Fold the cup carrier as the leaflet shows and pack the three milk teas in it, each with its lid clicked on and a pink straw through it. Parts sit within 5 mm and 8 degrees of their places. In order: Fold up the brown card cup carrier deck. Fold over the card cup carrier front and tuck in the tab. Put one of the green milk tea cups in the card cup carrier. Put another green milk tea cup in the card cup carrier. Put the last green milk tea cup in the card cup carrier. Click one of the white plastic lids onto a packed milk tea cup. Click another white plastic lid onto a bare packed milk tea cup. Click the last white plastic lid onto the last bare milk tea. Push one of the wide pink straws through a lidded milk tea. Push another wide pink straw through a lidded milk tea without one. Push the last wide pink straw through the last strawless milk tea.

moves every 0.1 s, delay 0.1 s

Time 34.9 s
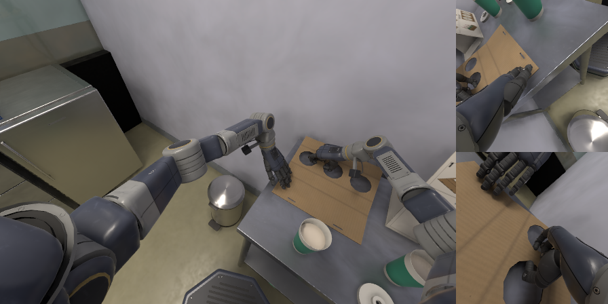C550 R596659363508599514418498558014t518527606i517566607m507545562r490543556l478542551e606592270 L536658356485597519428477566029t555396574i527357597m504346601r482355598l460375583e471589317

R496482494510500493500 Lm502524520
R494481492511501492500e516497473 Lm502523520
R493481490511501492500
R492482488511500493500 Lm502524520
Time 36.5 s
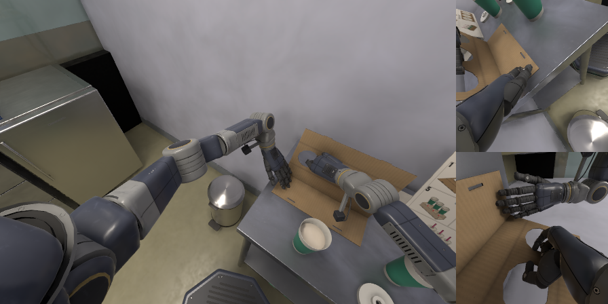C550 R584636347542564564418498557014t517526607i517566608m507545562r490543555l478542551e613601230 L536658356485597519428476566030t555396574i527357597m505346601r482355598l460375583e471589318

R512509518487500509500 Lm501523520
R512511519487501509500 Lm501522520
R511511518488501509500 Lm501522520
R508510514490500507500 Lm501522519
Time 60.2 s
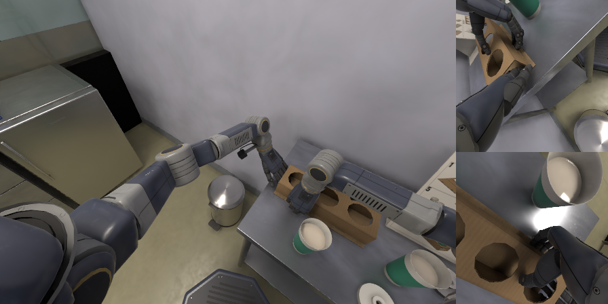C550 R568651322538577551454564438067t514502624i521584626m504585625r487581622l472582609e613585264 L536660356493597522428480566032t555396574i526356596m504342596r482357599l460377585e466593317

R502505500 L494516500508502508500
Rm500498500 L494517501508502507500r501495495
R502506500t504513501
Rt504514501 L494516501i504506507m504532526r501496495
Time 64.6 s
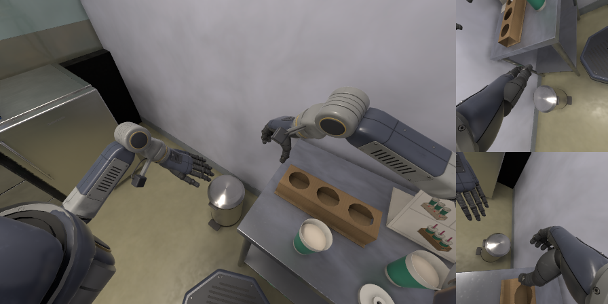C550 R532601337500600500457500590069t515505624i521588625m504589625r487589622l474587610e610569276 L456636334481597515402482495029t556396574i527357597m505347601r482355597l460377585e399611272

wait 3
R500499499
hold
L500500498
hold
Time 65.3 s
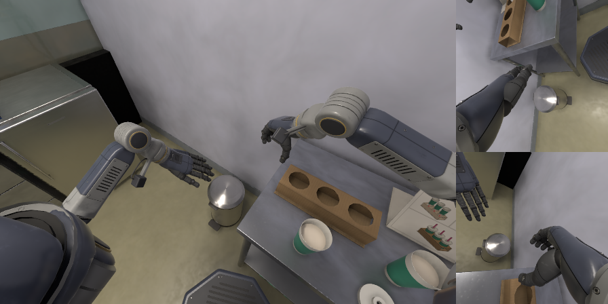C550 R532601337500600500457500590069t515505624i521588625m504589625r487589622l474587610e610569276 L456636334481597515402482495029t556396574i527357597m505347601r482355597l460377585e398611272

hold
hold
B498500496
B493502485
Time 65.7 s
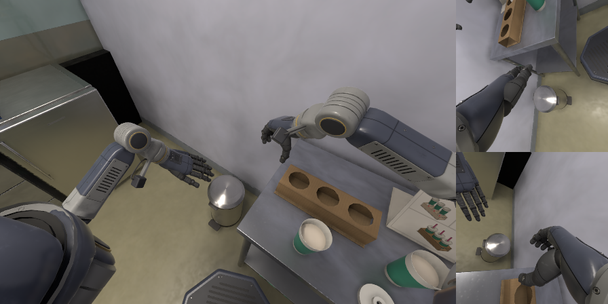C550 R532601337500600500457500590069t515505624i521588625m504589625r487589622l474587610e610569276 L456636334481597515402482495029t556396574i527357597m505347601r482355597l460377585e398611271

B485504470
B478506456
R499498495 L499498496 B472507444
B469509436
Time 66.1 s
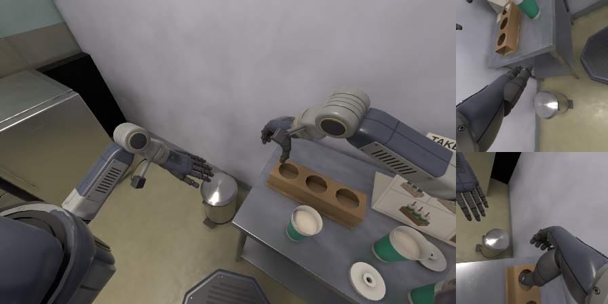C550 R531601336500600500457500590069t515505624i521588625m504589625r487589622l474587610e609569279 L456636333481597515402482495029t556396574i527357597m505347601r482355597l460377585e398611270

B467510432
B467510431
B468509434
B472508442
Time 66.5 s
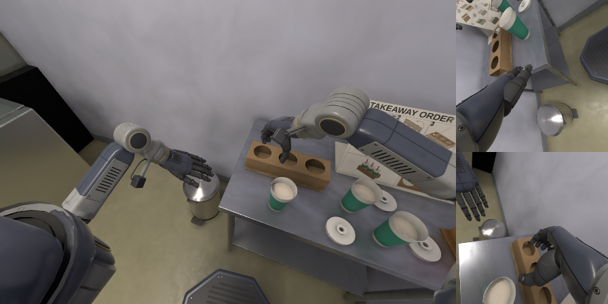C550 R531601337500600500457500590069t515505624i521588625m504589625r487589622l474587610e609569281 L456636334481597515402482495029t556396574i527357597m505347601r482355597l460377585e398611271

B477506453
B484504466
B491502482
hold
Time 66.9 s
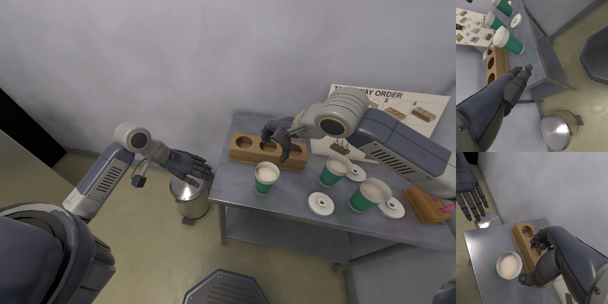C550 R532601337500600500457500590069t515505624i521588625m504589625r487589622l474587610e610569278 L456636334481597515402482495029t556396574i527357597m505347601r482355597l460377585e398611273

hold
hold
hold
hold
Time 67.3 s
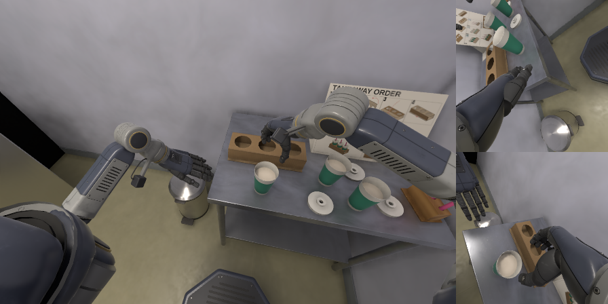C550 R531601337500600500457500590069t515505624i521588625m504589625r487589622l474587610e609569275 L456636334481597515402482495029t556396574i527357597m505347601r482355597l460377585e398611271

hold
hold
hold
R500502500t500496500i500505500m500504500r500505500l499506498
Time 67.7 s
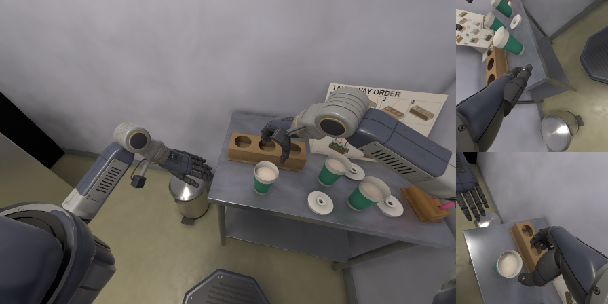C550 R531601337500600500457500590069t515505624i521588625m504589625r487589622l474587610e610569276 L456636334481597515402482495029t556396574i527357597m505347601r482355597l460377585e398611272

R499507501t500487500i500513500m500513500r500513500l499509497
R499525500t500484499i500514500m500517500r500514500l499513494
R500542499
R501544499i500505499r500507499l500507496e500524491
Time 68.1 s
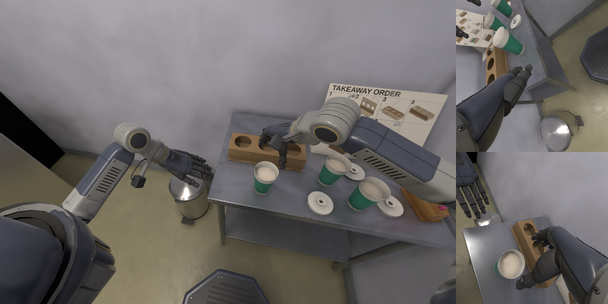C550 R531609337500600500457500590096t515491624i521603625m504603626r487602622l473596606e609572275 L456636334481597515402482495029t556396574i527357597m505347601r482355597l460377585e398611272

R500535499t500498499l499506497e500517493
R500519498l499506497
R500506498l499506497
hold
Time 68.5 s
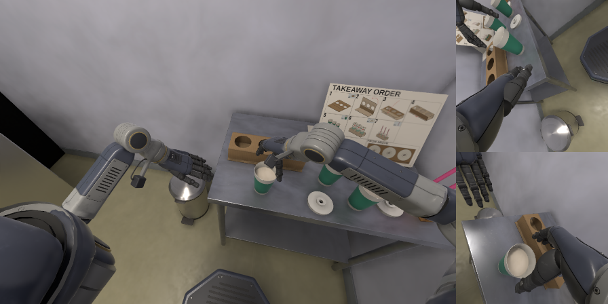C550 R531622337500600500457500590096t515488623i521605624m504606625r487607621l472602603e609580272 L456636334481597515402482495029t556396574i527357597m505347601r482355597l460377585e398611271

R500499499
hold
hold
hold
hold
R501499499
hold
R500499499
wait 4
R498511499t500512502i500491501m500494500r500493500l500496502
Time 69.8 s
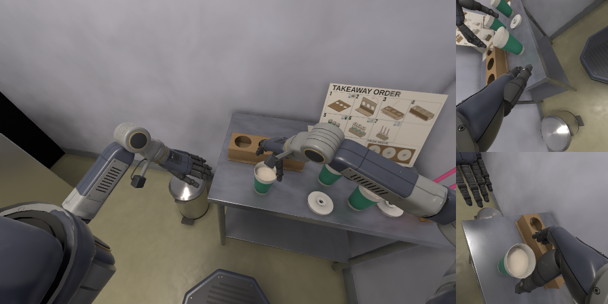C550 R531621337500600500457500590096t515488623i521606624m504606625r487607621l472605602e609580272 L456636334481597515402482495029t556396574i527357597m505347601r482355597l460377585e398611272

R497522499t500518502i500484501m500488500r500487500l500491505
R498524499r500487500
R500520499t500512500i500488500m500488500r500487500l500494503
R500512498t500499500i500499500m500488500r500488500l500491503
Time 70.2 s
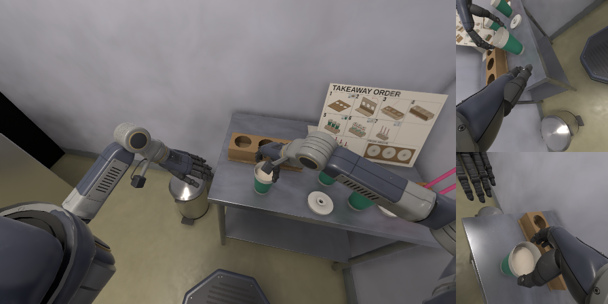C550 R530629337500600500457500590079t515500624i521593625m504596625r487595621l472598606e608585271 L456636334481597515402482495029t556396574i527357597m505347601r482355597l460377585e398611272

R500504499m500488500r500494500l500489503
Rt501509501i500495501m500502500l500495502
Rt501520500i499492500m500504499
Rt501526499i499490500m500503499
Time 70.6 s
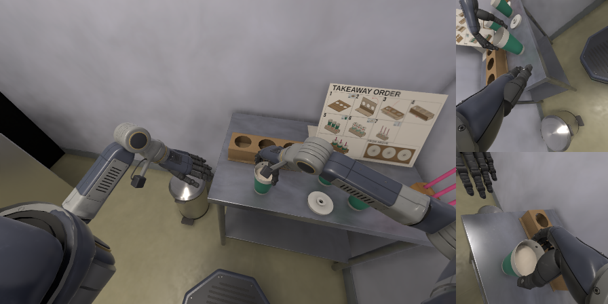C550 R530632337500600500457500590076t515499624i521591625m504588626r487586621l472587609e608586271 L456636334481597515402482495029t556396574i527357597m505347601r482355597l460377585e398611271

Rt501520499m500497499
Ri500486500m501494500r500499500l501498500
Ri500485500m501493500
hold
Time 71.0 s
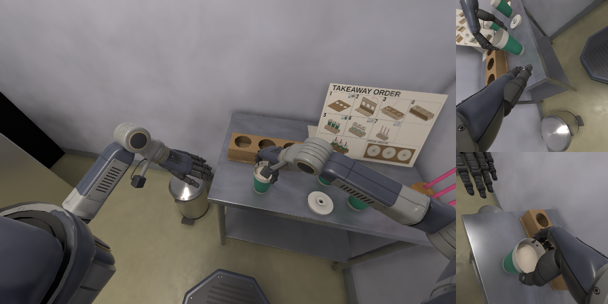C550 R530632337500600500457500590070t515507624i521592625m504592625r487586621l472588609e608587271 L456636334481597515402482495029t556396574i527357597m505347601r482355597l460377585e398611272

R500497499m500496500
R500489499e502491503
R499478500
R498465506
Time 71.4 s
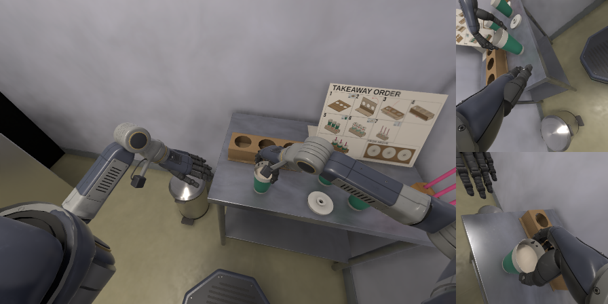C550 R530630337500600500457500590069t515507624i521590625m504590625r487585621l473587609e608585271 L456636334481597515402482495029t556396574i527357597m505347601r482355597l460377585e398611271

R495458513
R490460525e487475526
R486469537500501500500e479477531
R484481545e473484531
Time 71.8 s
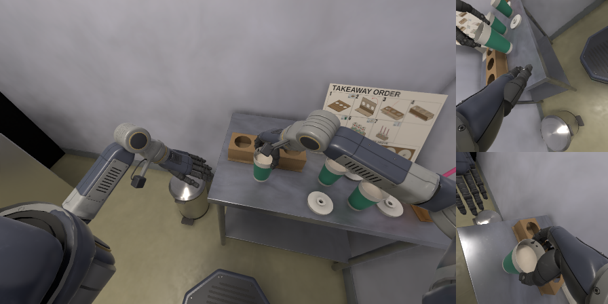C550 R528615344500600500457500590068t515507624i521590625m504590625r487585621l473587609e605576279 L456636334481597515402482495029t556396574i527357597m505347601r482355597l460377585e398611272

R483491548e467490530
R482496549501501500500e465493527
R483499548e462495525
R484499547501501500500e460493523
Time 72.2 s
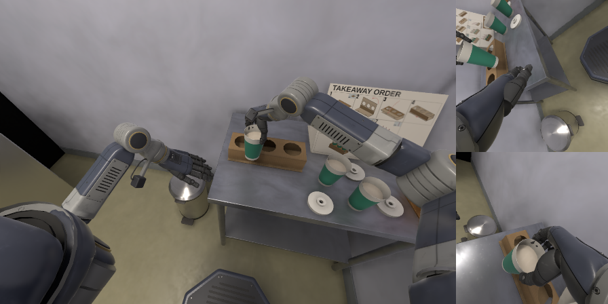C550 R520610365500600499458501591068t515507624i521590625m504590625r487585621l473587609e592570292 L456636333481597515402482495029t556396574i527357597m505347601r482355597l460377585e398611271

R485499544501502500500e458494520
R489504532e467499513
R495509518e481501506
R500507507
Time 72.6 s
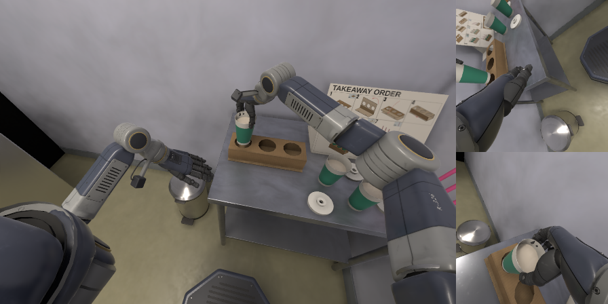C550 R514611383500600499460501592068t515507624i521590625m504590625r487585621l473587609e575568300 L456636333481597515402482495029t556396574i527357597m505347601r482355597l460377585e399611271

hold
hold
R501499498501500500500
hold
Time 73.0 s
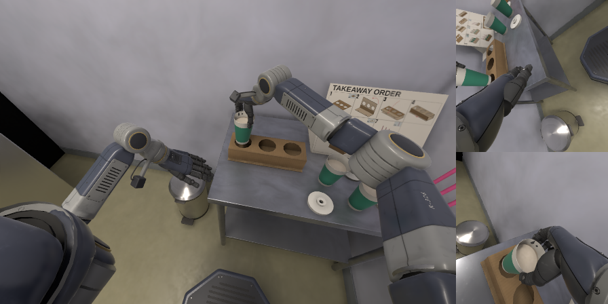C550 R513613385500600499460501592068t515507624i521590625m504590625r487585621l473587609e573569301 L456636333481597515402482495029t556396574i527357597m505347601r482355597l460377585e398611271

hold
hold
R502510497
R503523497
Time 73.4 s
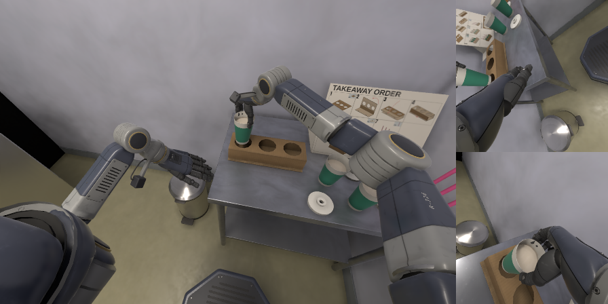C550 R513613385500600500460500592068t515507624i521590625m504590625r487585621l473587609e573569300 L456636333481597515402482495029t556396574i527357597m505347601r482355597l460377585e398611271

R503531497
R502532498
R501527498
R500518498
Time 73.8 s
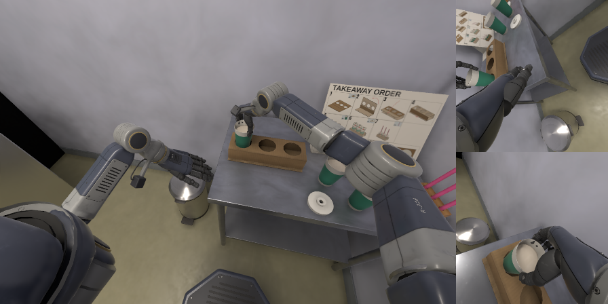C550 R514626385500600500460500592068t515507624i521590625m504590625r487585621l473587609e573576299 L456636333481597515402482495029t556396574i527357597m505347601r482355597l460377585e398611271

R500508498
hold
hold
hold
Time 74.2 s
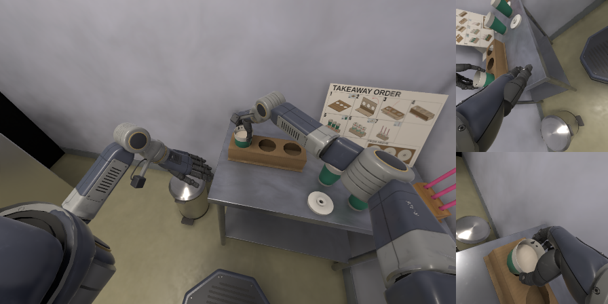C550 R514631385500600500460500592068t515507624i521590625m504590625r487585621l473587609e573579299 L456636333481597515402482495029t556396574i527357597m505347601r482355597l460377585e398611271

Rt500512500i500491500
R501498499t500504500i500497500m500499500
R501496499t500499500i500501500m500501500r500501500l500501500
R501493499t500498500i500502500m500502500r500503500l500502500e500494502
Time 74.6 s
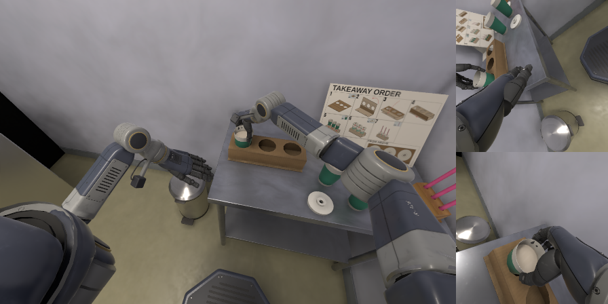C550 R514631385500600500460500592069t515506624i522590625m504590625r487585621l473587609e573579299 L456636333481597515402482495029t556396574i527357597m505347601r482355597l460377585e398611271

R502481498t500497500i500503500m500504500r500504500e503489502
R507471495500501500500t500497500i500504500m500505500r500505500l500504499e509487500
R524476488500503500500t501488500i499511500m500511500r500514500l500512495e524492493
R541489480500505500500t501485499i499513499m500512500r500518500e538500484
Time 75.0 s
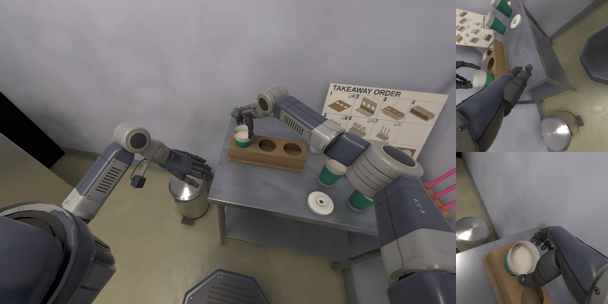C550 R515624384500600500460500592076t515503624i522594625m504594625r487589621l473590609e575575299 L456636333481597515402482495029t556396574i527357597m505347601r482355597l460377585e399611271

R550497477500506501500r500514500e542506478
R550500476499506501500l499506497e540505475
R549500476499506500500
R548500476499506500500i500499500
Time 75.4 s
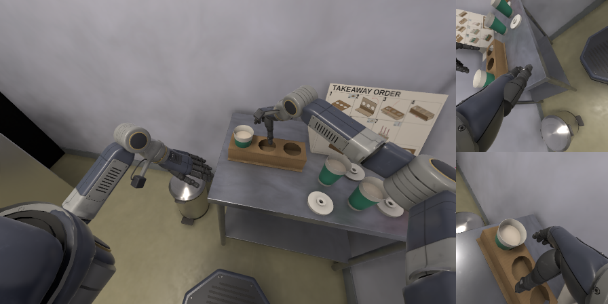C550 R534621376500600501468499595096t515488623i521606624m504606625r487606622l472601604e593576290 L456636333481597515402482495029t556396574i527357597m505347601r482355597l460377585e398611271

R549500476499506500500
R549499477500506500500e529503468
R549499477500506500500i500501500e526501468
R549500477499506500500e523502467
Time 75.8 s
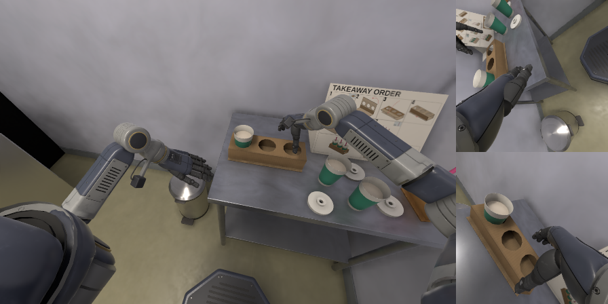C550 R556621366500600500477499597096t516488623i521605624m504606625r487606622l472604602e607578276 L456636334481597515402482495029t556396574i527357597m505347601r482355597l460377585e398611271

R549500476499505500500e520503466
R549500476500505499500e517503466
R549499477500506499500e514503467
R547500477499506500500e512503467
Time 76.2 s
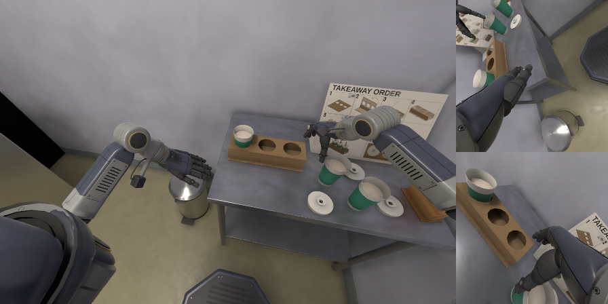C550 R577621356500600501486499599096t516488623i521606624m504606625r487606622l472604602e617580260 L456636334481597515402482495029t556396574i527357597m505347601r482355597l460377585e398611271

R542500480499505500500e509502472
R534499484500504500500e506501479
R519499491500503500500
hold
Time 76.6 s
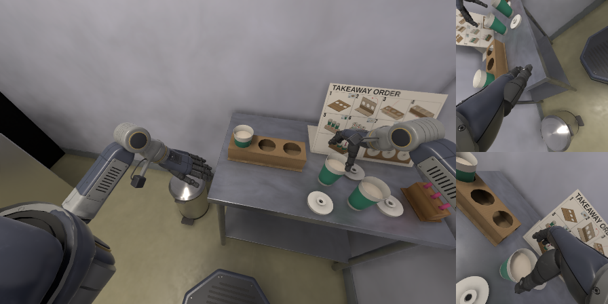C550 R596621348500600500494500600096t516488623i521606624m504606625r487606622l472604602e621581247 L456636334481597515402482495029t556396574i527357597m505347601r482355597l460377585e398611272

hold
hold
hold
R499511498t499509501i500496501m500495500r500496500l500497502
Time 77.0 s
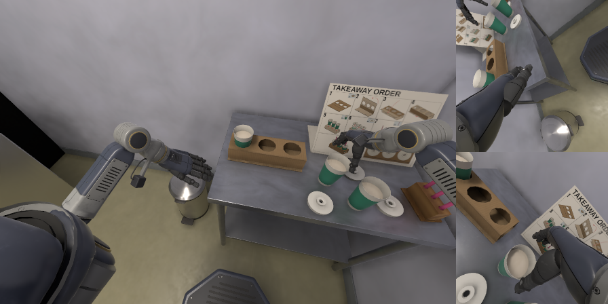C550 R597621347500600500495500600096t516488623i521606624m504606625r487606622l472604602e621581246 L456636334481597515402482495029t556396574i527357597m505347601r482355597l460377585e398611272

R499522498t499517501i500488501m500488500r500488500l501491505
R499524499i500488501m500488500r500488500
R499519500t500513500i500488500m500488500r500488500l501491504
R499511499t500500501i500493500m500488500r500488500l500492503
